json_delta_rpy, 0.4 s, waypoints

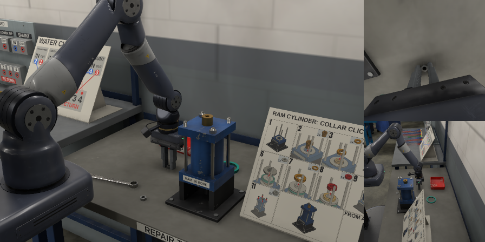R 505 -80 14, 0 0 -100, 1 100 0, 19. Base. Camera -528 -850 665, 77 53 -36, 57 -82 -2

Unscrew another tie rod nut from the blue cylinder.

{"arm": {"position": {"x": 0.8, "y": -0.1, "z": 2.4}, "grip": 0.26}, "base": {"forward": 0.0, "left": 0.1, "turn_left": 0.0}}
